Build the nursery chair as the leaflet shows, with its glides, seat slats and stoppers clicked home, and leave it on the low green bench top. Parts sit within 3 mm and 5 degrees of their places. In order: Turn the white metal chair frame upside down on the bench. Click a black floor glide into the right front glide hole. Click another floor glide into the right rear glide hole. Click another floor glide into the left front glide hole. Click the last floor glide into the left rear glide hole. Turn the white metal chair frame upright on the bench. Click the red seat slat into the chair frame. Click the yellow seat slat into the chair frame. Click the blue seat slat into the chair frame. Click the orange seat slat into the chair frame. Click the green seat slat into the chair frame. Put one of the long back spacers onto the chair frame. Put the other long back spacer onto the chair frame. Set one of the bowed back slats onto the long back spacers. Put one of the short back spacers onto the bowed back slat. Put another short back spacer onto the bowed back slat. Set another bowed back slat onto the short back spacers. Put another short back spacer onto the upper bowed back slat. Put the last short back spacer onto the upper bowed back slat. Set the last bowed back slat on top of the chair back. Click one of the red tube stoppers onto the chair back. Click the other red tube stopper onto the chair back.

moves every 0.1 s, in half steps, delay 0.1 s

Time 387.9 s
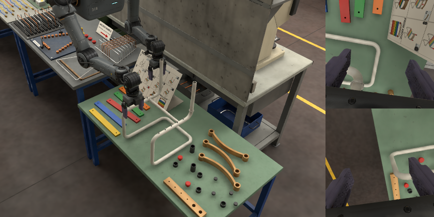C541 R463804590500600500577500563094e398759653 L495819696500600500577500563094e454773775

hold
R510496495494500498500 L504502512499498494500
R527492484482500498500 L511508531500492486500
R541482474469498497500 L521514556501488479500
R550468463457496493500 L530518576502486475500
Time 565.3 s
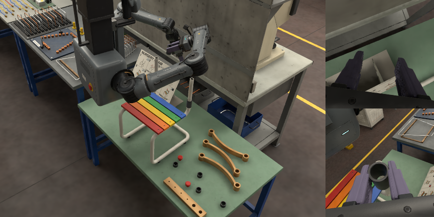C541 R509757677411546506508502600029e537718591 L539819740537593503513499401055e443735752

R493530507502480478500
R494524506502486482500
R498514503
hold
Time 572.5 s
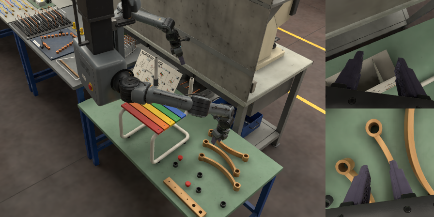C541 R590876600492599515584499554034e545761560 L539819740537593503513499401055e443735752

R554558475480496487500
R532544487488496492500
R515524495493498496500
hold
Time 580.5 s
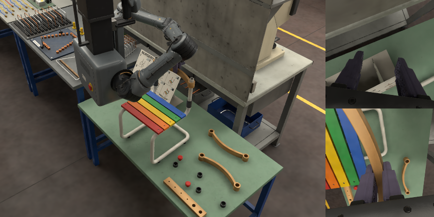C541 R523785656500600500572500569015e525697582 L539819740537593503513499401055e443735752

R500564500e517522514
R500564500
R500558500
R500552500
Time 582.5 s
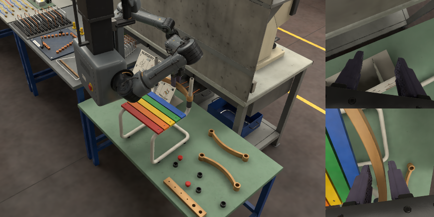C541 R523802656500600501572500569030e530704585 L539819740537593503513499401055e443735752

R552466519510518511500
R580492520515526517500e522526466
R596518517521530523500e533546460
R596538502524528525500
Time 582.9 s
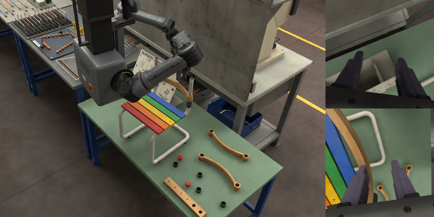C541 R536797660490599511582502557040e534709578 L539819740537593503513499401055e443735752

R591552487524522525500
R578564472525514523500
R562574459528506520500
R545580448527502517500e519590426
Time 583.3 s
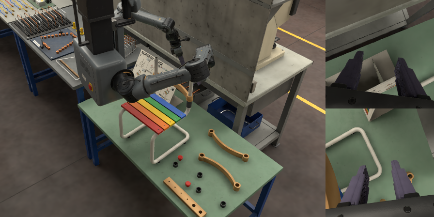C541 R555809656475592531588509546040e541726565 L539819740537593503513499401055e443735752

R531582441526498515500
R517584437526494512500
R503584433523494508500e492574435
R491584430523494505500
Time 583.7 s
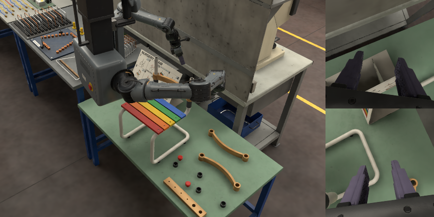C541 R561828643464581547586509550040e542743550 L539819740537593503513499401055e443735752

R483580427522492502500
R476578427518492502500
R469576426516492501500
R465574425514494500500
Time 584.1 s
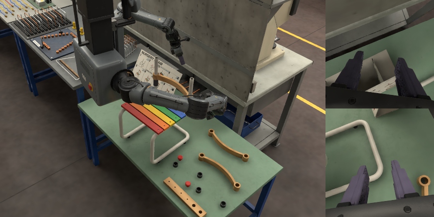C541 R557846627459572556583503556040e537754538 L539819740537593503513499401055e443735752

R459572424512494500500e474540455
R454568423507494500500
R452566424506496499500
R448564422504496500500
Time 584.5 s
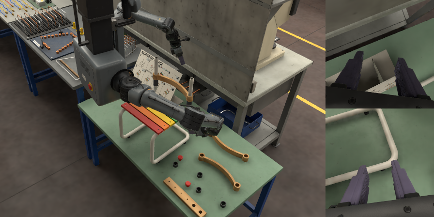C541 R547861610457567560580498560040e532761529 L539819740537593503513499401055e443735752

R445562419502496501500
R443558418499496502500
R442554420
R444550424499498502500
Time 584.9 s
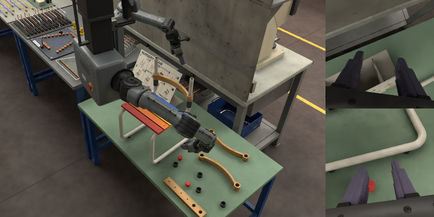C541 R535875592454566560578498562040e526764523 L539819740537593503513499401055e443735752

R447546430496496502500e478518479
R462540452
R477532476
R491518492
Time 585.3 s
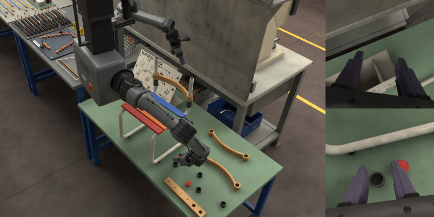C541 R525884579453566558577500564040e524768520 L539819740537593503513499401055e443735752

hold
hold
R500500500
R500502500
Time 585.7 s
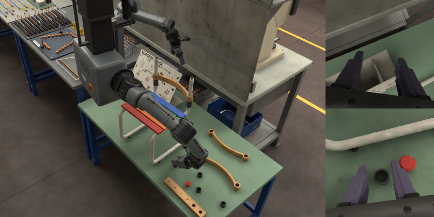C541 R524886578453567558577500564040e524768520 L539819740537593503513499401055e443735752

R498516503
R494532506499500502500
R494538506
R495534504
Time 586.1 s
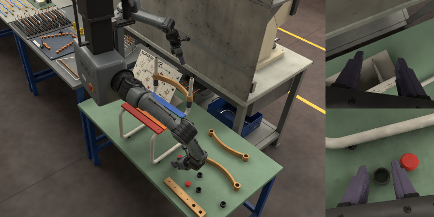C541 R523892579452566557577501564040e526772524 L539819740537593503513499401055e443735752

R497520501
R500506500498502499500
hold
R500498500500500500460
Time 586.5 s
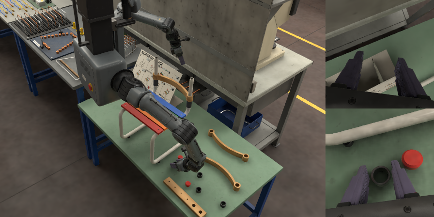C541 R523894579453567557578501563040e526774525 L539819740537593503513499401055e443735752

hold
R500500500
hold
hold
hold
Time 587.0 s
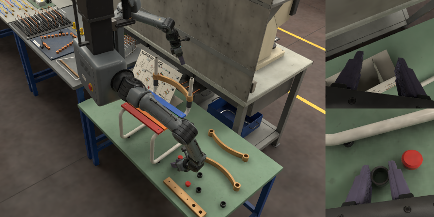C541 R523894579453567557577501563030e526774525 L539819740537593503513499401055e443735752

hold
hold
R500476500
R503448502
R515426514498506499500
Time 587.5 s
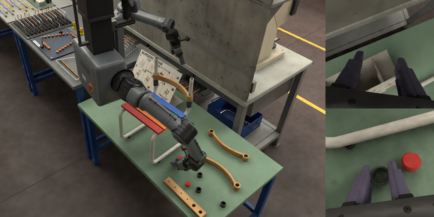C541 R523889580453567557578500563030e525770522 L539819740537593503513499401055e443735752

R525416531499512497500
R537408545501518498500
R546404551501520498500
R549400550499520497500
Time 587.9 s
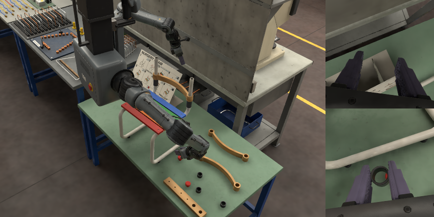C541 R531869589462568563585499553030e517761513 L539819740537593503513499401055e443735752

R549398546499520497500
R548396540501520498500
R547394538501518498500
R545392534501516498500
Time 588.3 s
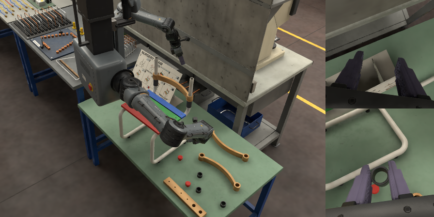C541 R542845598473569567592497539030e510757507 L539819740537593503513499401055e443735752

R543390530501516498500
R540390526500514500500
R537388524500512500500
R533386523500510500500
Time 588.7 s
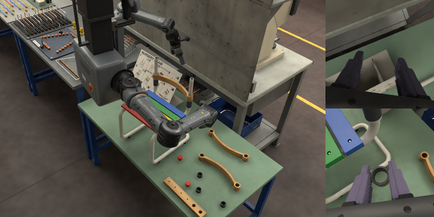C541 R551821604482569570596496529030e507755505 L539819740537593503513499401055e443735752

R526384522500508500500
R519384522502504501500
R512384522
R501384524501498503500
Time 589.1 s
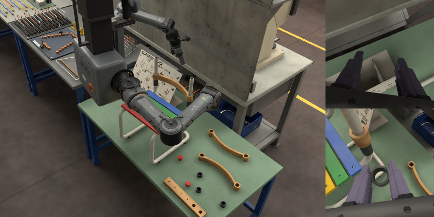C541 R555795608484569571597497525030e510753507 L539819740537593503513499401055e443735752

R489386528502496504500
R474396533502492504500
R463408536501488506500e527472525
R463432531501490506500
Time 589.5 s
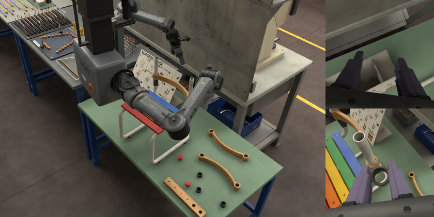C541 R550772615478568570595499530030e517748512 L539819740537593503513499401055e443735752

R470452524501492503500
R482480512
R494496506502498501500
R499500502
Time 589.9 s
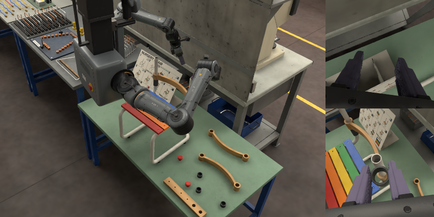C541 R546765618475567570594500533030e519746514 L539819740537593503513499401055e443735752

hold
R499500502
R491504518
R482506536
R477504543
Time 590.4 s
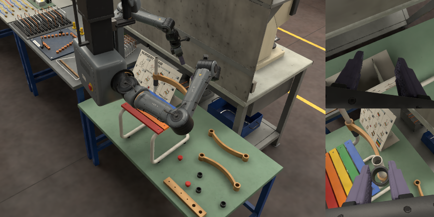C541 R545766621475567570594501533030e520746515 L539819740537593503513499401055e443735752

R480504539
R489508521
R497512508
R500514500
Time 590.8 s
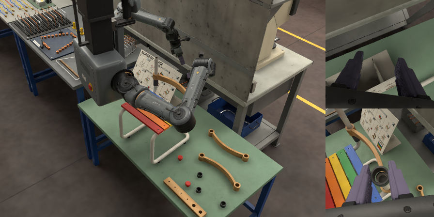C541 R541767628475567570594500534030e521745516 L539819740537593503513499401055e443735752

R501512498
R500506500
R500502500
hold
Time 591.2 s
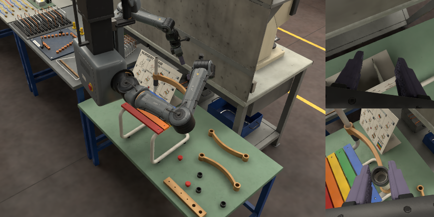C541 R541770628475567570594500533030e521746516 L539819740537593503513499401055e443735752

hold
R500520500
R500540500
R500554500
R501560498
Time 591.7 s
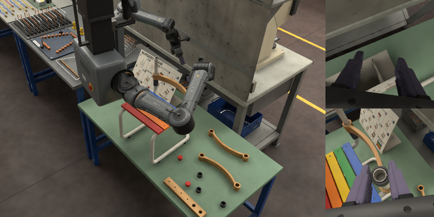C541 R541775628475567570594500534030e520748515 L539819740537593503513499401055e443735752

R500562500
R500562500
R501558498
R501550498
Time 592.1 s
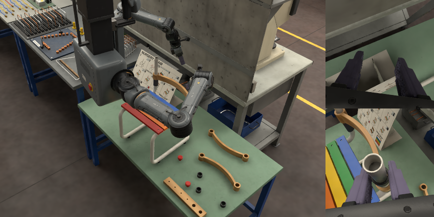C541 R541789628475567570594501534030e519751514 L539819740537593503513499401055e443735752

R501536498
R500522500
R500512500
hold
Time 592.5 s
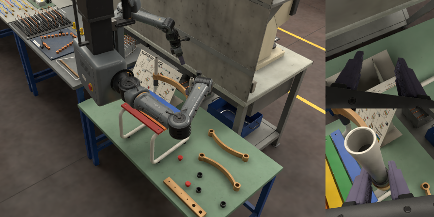C541 R541796628475567570594500534030e518752513 L539819740537593503513499401055e443735752

hold
R501502498500500500515
hold
hold
R500502500
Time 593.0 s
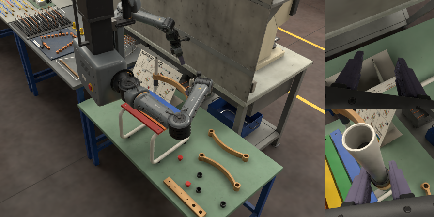C541 R541796627475567570594500534045e518752513 L539819740537593503513499401055e443735752

hold
hold
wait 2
R507490478
R518482454500500500503
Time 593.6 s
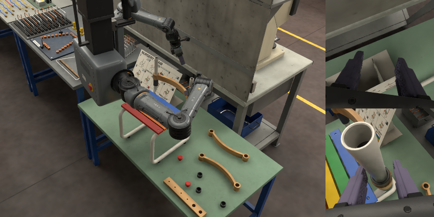C541 R541796628475567570594500534045e518752513 L539819740537593503513499401055e443735752

R528488435500504500500
R534502425501508503500
R539530418503512507500
R542554413505516508500
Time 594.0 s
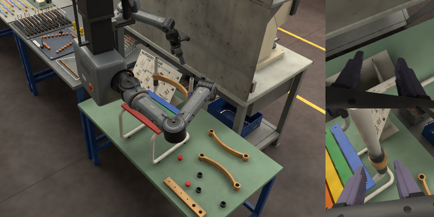C541 R548795612477566572596501529048e509754506 L539819740537593503513499401055e443735752

R540570412505516508500
R536576414505516508500e467514481
R530582420503514507500
R524586425502510504500
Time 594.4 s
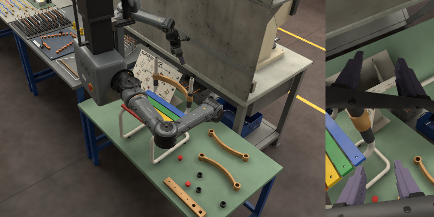C541 R556811593482561577598506518048e501756502 L539819740537593503513499401055e443735752

R517596430
R511600435
R505604441
R501608446498496496500
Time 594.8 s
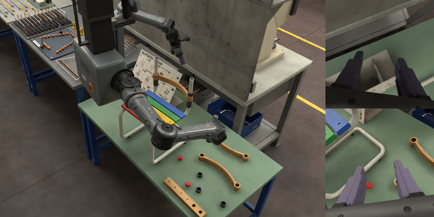C541 R560832578483561578599508515048e503756502 L539819740537593503513499401055e443735752

R500610452496492495500
R499612457496490495500
R498616458495488492500
R497616460495486492500
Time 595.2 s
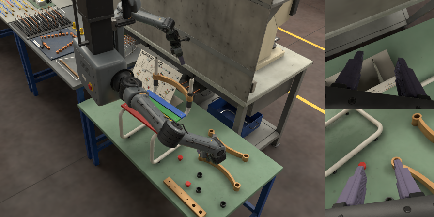C541 R560857567480563575598505522048e514760510 L539819740537593503513499401055e443735752

R497610465495486492500
R500602471495488492500
R500580481496492495500
R500556493497494498500
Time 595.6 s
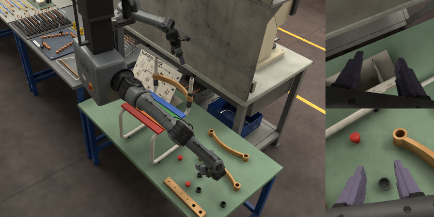C541 R559881560476566571595501532048e522771520 L539819740537593503513499401055e443735752

R501528498
R500508500
hold
hold
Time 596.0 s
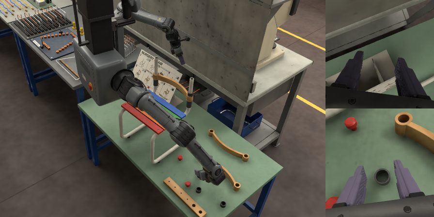C541 R559886559475567570594500534048e523773522 L539819740537593503513499401055e443735752

R500516504
R497534508
R496538509501502498500
R497532508
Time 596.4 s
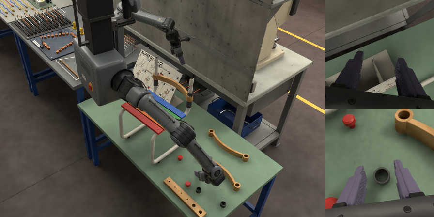C541 R559891560475567570594500533048e524778524 L539819740537593503513499401055e443735752

R499520502
hold
hold
R500500500500500500460
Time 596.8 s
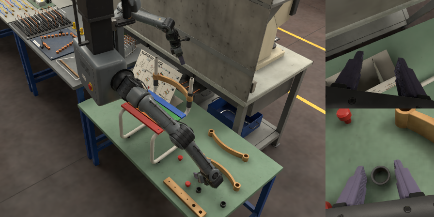C541 R559894561476567571595500533048e524781525 L539819740537593503513499401055e443735752

R500500500500500500460
R500500500500500500460
R500500500500500500460
R500500500500500500470
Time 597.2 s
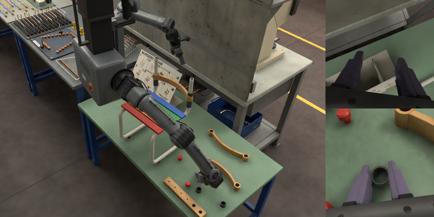C541 R559894561476567571595500533030e524781525 L539819740537593503513499401055e443735752

hold
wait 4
R500474500
R501448503
R506428516501498503500
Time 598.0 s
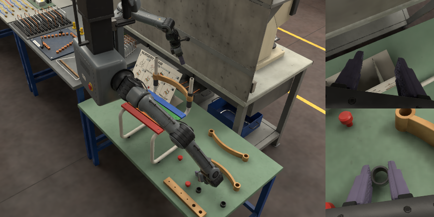C541 R558889561476567571595499532029e523775522 L539819740537593503513499401055e443735752

R509418534503496507500
R512410555503496509500
R513406568507496512500
R513404572507494512500
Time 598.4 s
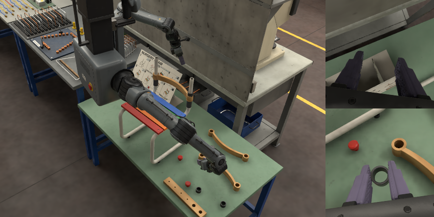C541 R561869572471563572594504534029e523764519 L539819740537593503513499401055e443735752

R513404572507494512500
R513402572507494512500e511468509
R511402571509494513500
R509402570507494512500
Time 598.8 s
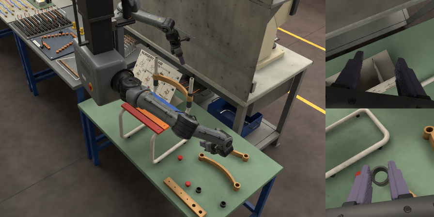C541 R564848588463557574592510539029e525758520 L539819740537593503513499401055e443735752

R505404570507496512500
R504404572508496510500
R501402569508494510500
R499400568506494509500
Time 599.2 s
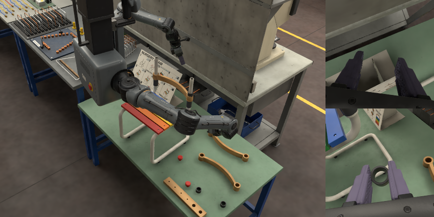C541 R564826603456550575589515543029e527753523 L539819740537593503513499401055e443735752

R497402567506494509500
R493402567506494509500
R490402567506494509500
R487402568506494509500
